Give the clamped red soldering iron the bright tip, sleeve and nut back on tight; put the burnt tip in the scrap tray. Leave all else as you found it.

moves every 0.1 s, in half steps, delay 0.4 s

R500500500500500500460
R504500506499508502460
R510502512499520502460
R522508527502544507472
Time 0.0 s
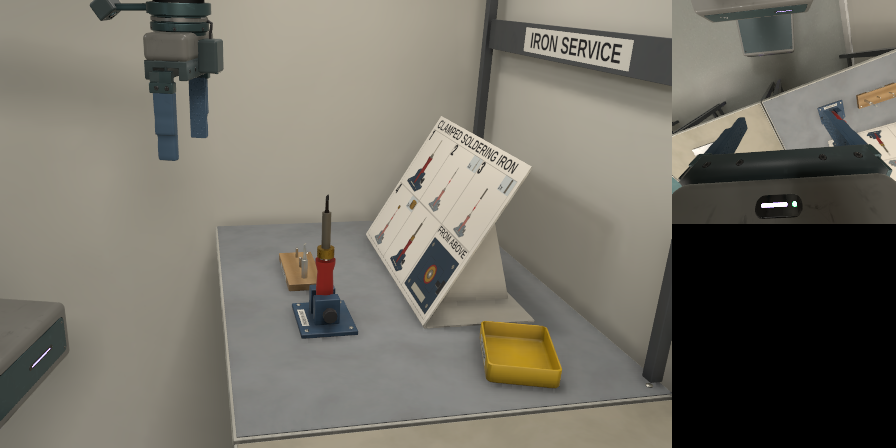C519 R457542439501600500507500600110e372474418

R534512542503568510500
R544514554506588513500
R549516565509598512500
R550516567511602510500
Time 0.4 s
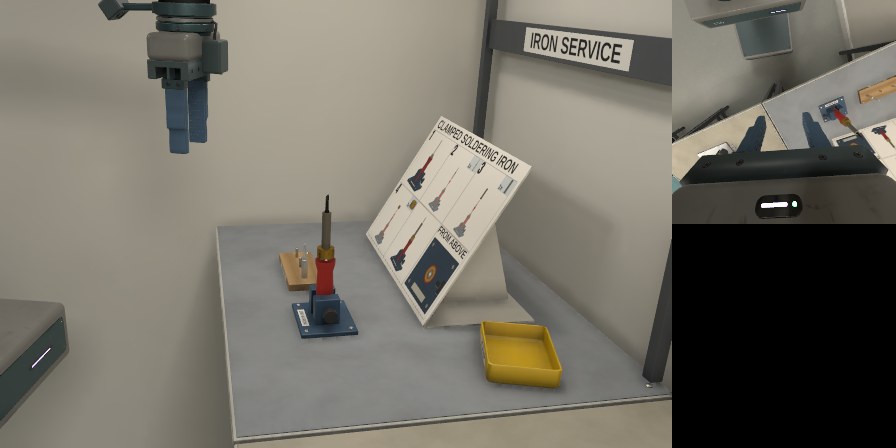C519 R458543440500600500517500599042e374474418

R552516568512604509500
R554516567514604507500
R557516566516604504500
R559516566515604501500
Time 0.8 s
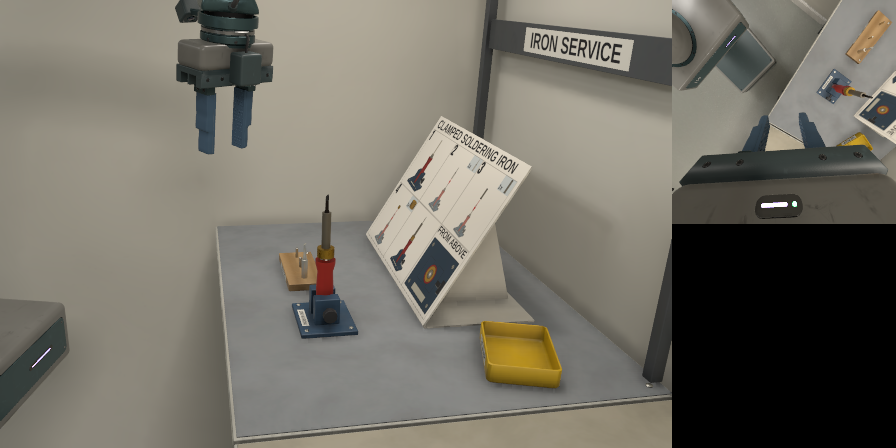C519 R467546452493599508572500570042e387475420

R559514564514606497500
R559516564515604495500
R561516561514602490500
R549514548510582491500
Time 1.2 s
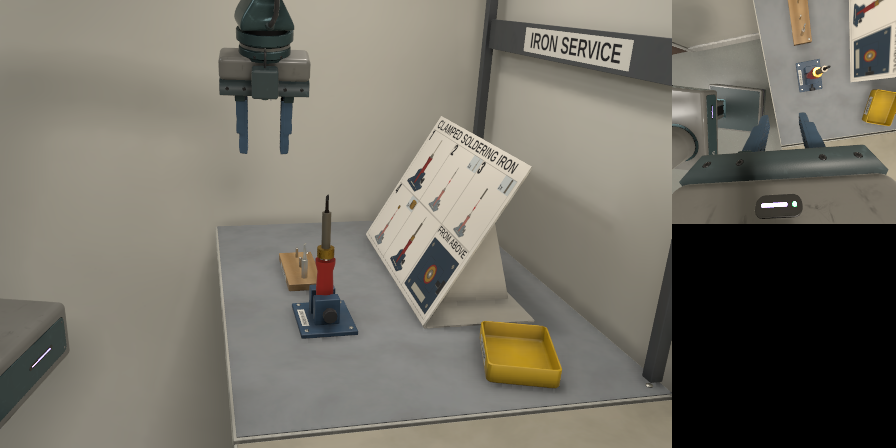C519 R479549466499598521600500503042e397478423

R532510529507552494500
R518506515504532495500
R514506509502524494500
R512508513501522496500
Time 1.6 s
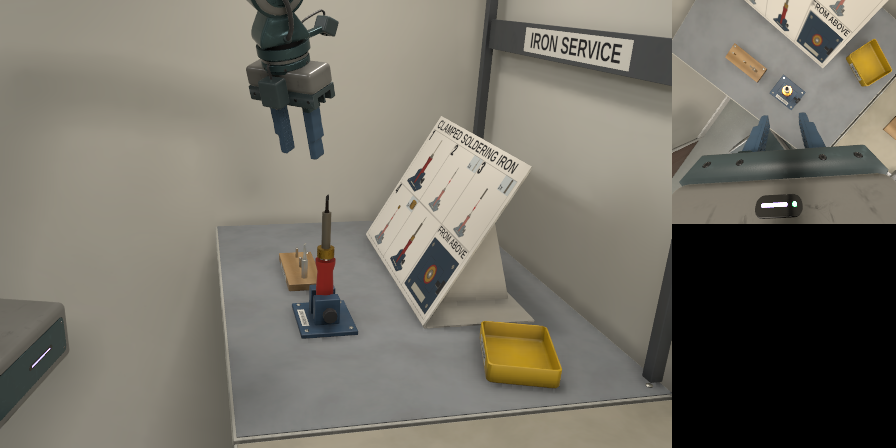C519 R491553479520595524577500436042e401479428

R512510513501522498500e499504527
R516512510501522498500e490506550
R512516513501522496500e479510569
R512522513501522496500e478516577
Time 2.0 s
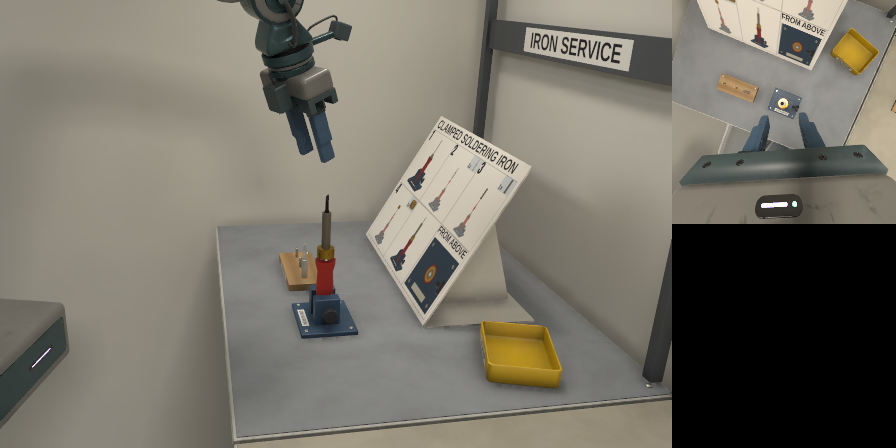C519 R495554483528594521560500420042e402480431

R513526511501524496500e479520580
R514522509501520496500e482522572
R507520505501512498500e488516549
R503518499e495510526
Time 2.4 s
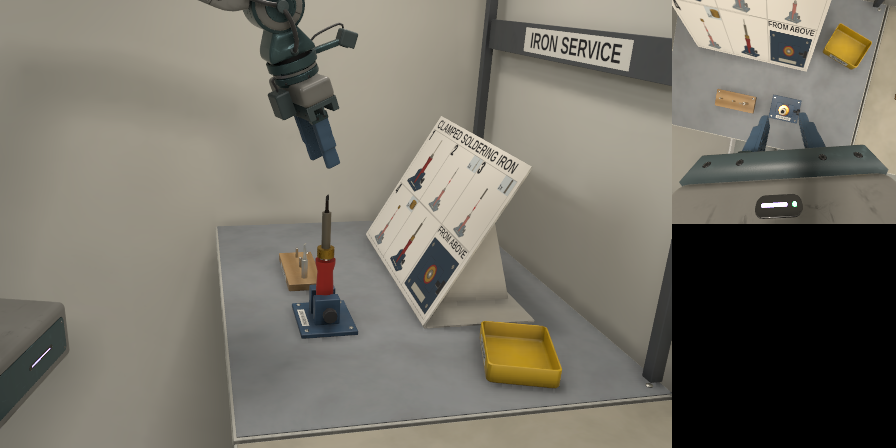C519 R498557485532593517546500411042e400482440

R501512496e497504514
R500506500e497504509
hold
hold
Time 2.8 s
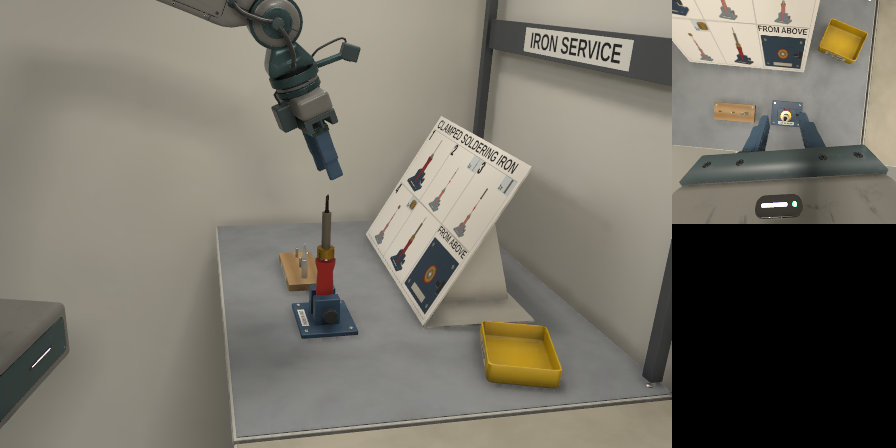C519 R500562487536592514536501407042e397486454

hold
R500518500e498506512
R498540499e500512523
R497572501
R497590501
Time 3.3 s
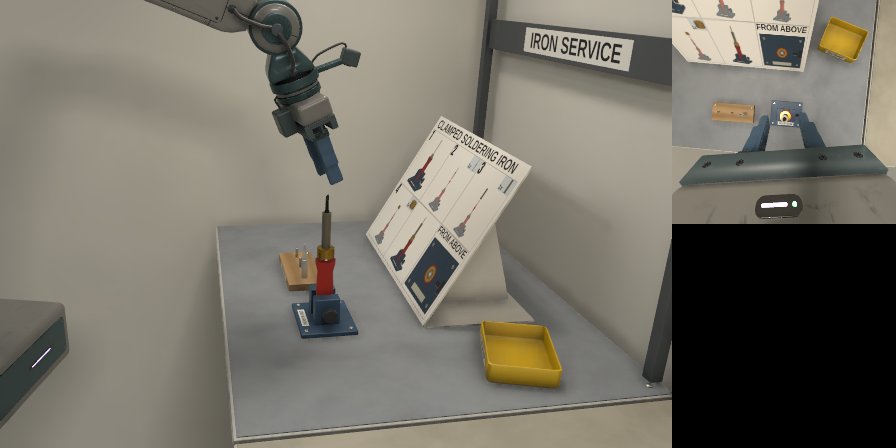C519 R500563487536592514536500407042e397487456

R498596499
R500586500
R498568499
R498552499
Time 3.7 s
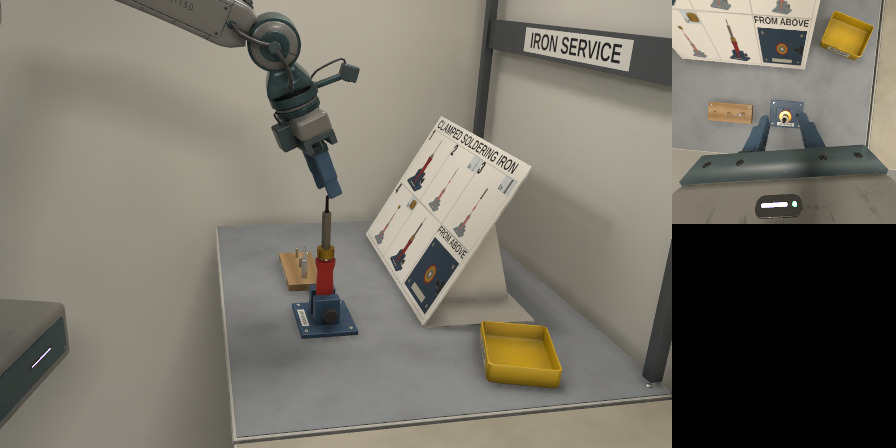C519 R499570487536592514536500407042e397489460

R498534499
R500524500
R500512500
hold
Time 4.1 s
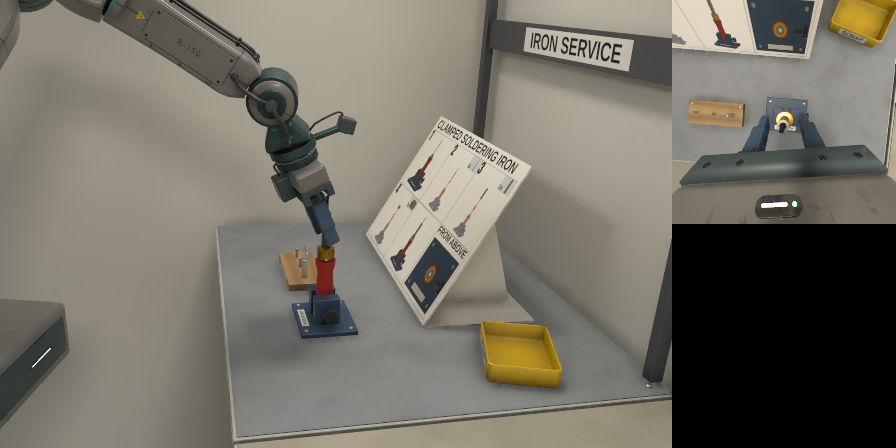C519 R499588487536592514536500407042e402493464

R501500498
hold
R500500500
hold
